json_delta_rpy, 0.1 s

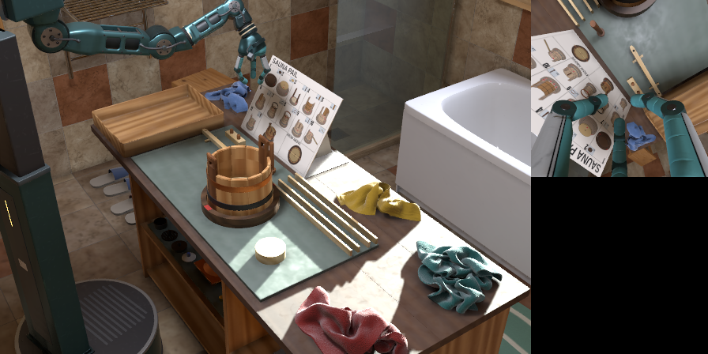R 631 -293 1142, 0 0 -100, -17 98 0, 39, tips 0 -29 153, 24 14 152, -24 14 153. Base. Camera -901 -1756 2184, 61 56 -56, 67 -74 -1

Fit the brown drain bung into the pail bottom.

{"arm": {"position": {"x": 0.2, "y": 0.4, "z": -0.2}}, "base": {"forward": 2.8, "left": -0.1, "turn_left": -2.5}}
